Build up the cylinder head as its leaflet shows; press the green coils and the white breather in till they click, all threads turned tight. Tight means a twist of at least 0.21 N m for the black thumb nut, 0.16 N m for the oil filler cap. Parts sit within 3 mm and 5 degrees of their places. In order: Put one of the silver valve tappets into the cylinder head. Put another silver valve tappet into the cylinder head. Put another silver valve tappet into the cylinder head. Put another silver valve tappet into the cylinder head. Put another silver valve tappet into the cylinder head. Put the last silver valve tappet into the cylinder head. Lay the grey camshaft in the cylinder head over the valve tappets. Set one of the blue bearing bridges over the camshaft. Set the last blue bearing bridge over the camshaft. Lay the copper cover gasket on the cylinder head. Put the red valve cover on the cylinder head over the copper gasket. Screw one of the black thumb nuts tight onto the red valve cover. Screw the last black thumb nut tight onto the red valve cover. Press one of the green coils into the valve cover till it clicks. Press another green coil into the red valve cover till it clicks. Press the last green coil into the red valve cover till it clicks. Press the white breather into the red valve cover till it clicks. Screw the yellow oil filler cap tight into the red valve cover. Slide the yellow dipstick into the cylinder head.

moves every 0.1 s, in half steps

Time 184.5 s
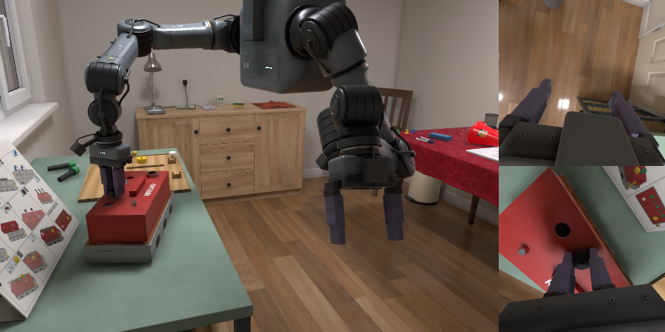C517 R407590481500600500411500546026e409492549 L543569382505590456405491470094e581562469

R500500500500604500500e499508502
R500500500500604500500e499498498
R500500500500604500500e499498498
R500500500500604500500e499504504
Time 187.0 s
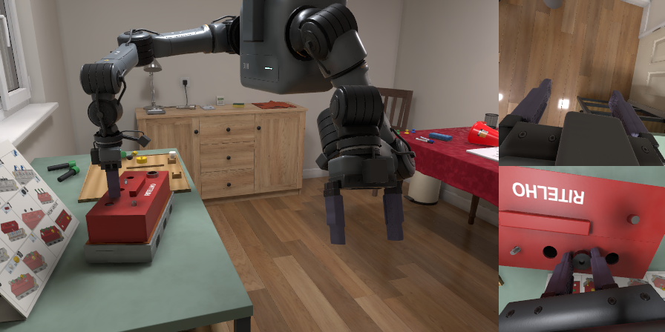C517 R407590481500600500534500406035e409499550 L543569382505590456405491470094e581563469

hold
R500500500500476500500
R500500500500434500500e499480498
R501500498500408500500e503456487
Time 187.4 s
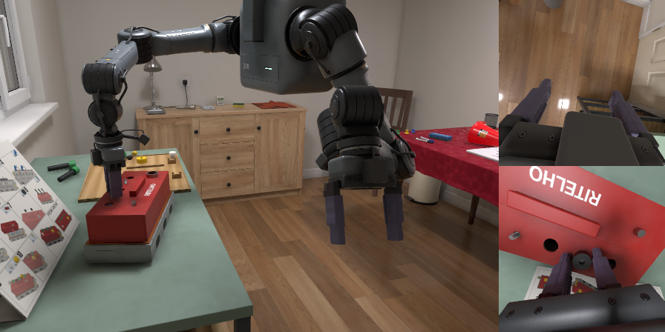C517 R407590481500600500563500422035e408497550 L543569382505590456405491470094e581563468

R502500499500400500500e503454487
R500500500500398500500
R499500502500398500500
R500498500500398500500
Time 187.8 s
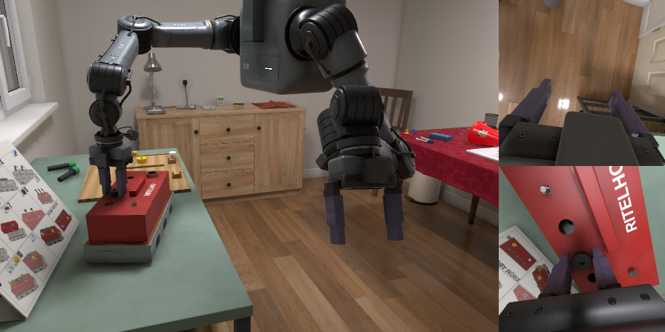C517 R407590481500600500599500489035e409489548 L543569382505590456405491470094e581563468

R499500498500398500500
R500500500500398500500
R501500502500400500500e508468490
R500500500500400500500
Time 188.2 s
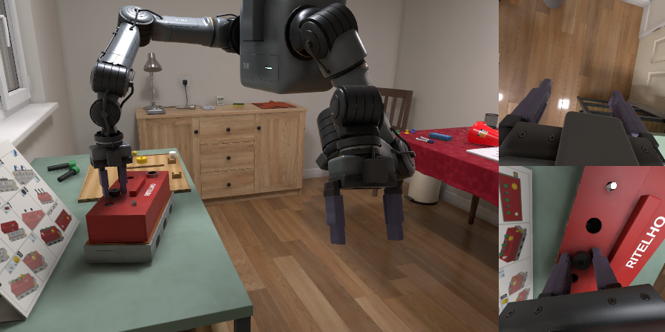C517 R407590481500600500578500563035e411483546 L543569382505590456405491470094e581562469

R499500498500398500500
R500500500500398500500e507482494
R500498500500398500500e503494497
R500500500500398500500e500502500
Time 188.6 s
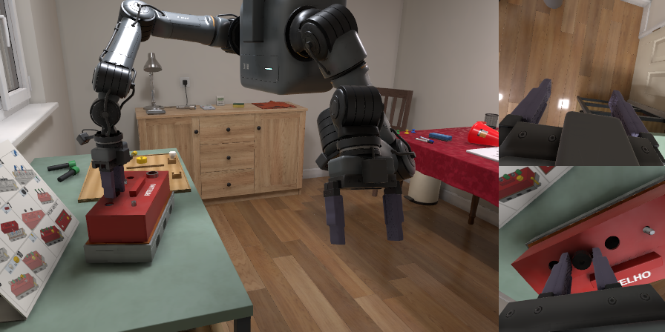C517 R407590481500600500511500599035e412479544 L543569382505590456405491470094e581563468

R500500500500398500500e497506503
R500500500500398500500
R500500500500400500500e503492497
R500500500500400500500e500502500
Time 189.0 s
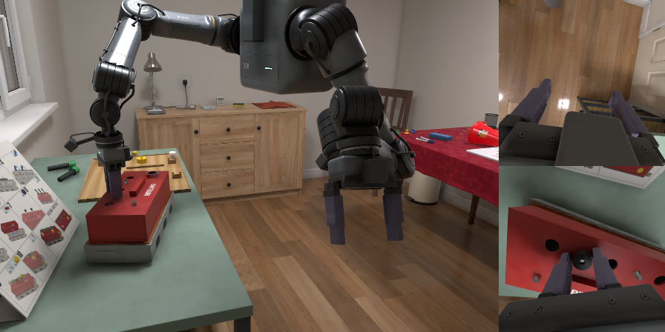C517 R407590481500600500445500584035e413479543 L543569382505590456405491470094e581563469

R501500502500398500500e499502502
R500500500500398500500e500500500
R500500500500398500500e500500500
R499500498500398500500e500500500
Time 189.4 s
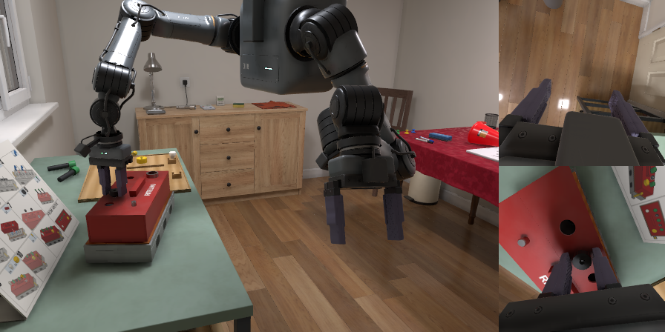C517 R407590481500600500401500511035e412479543 L543569382505589456405491470094e581563468

R500500500500398500500e500500500
R500500500500398500500e500498500
R500500500500398500500e500498500
R500500500500398500500e500500500
